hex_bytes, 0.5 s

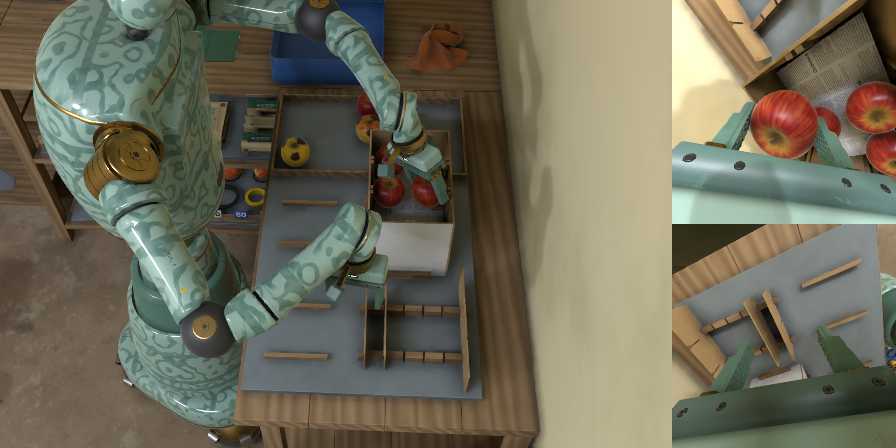R 11 1248 801, -1 100 0, -98 -1 21, 78. L 166 1224 1042, 34 93 -13, -58 32 75, 70. Base. Camera 1454, -2 79 62, 100 2 0

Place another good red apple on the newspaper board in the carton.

8008008008008008004AC8BC8A0B547F58057FF64A800800800
